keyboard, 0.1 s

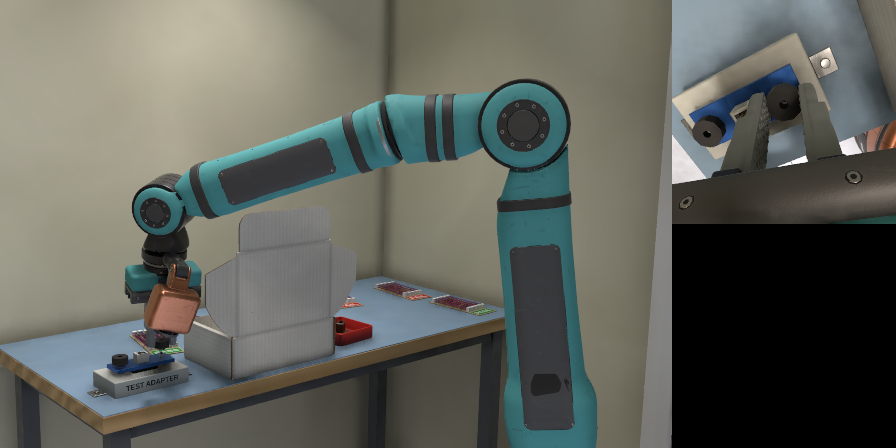R -274 427 1407, -8 99 15, 90 0 44, 23. Camera 498, 0 17 99, 100 -2 0

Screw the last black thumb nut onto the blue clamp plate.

> f3 x23
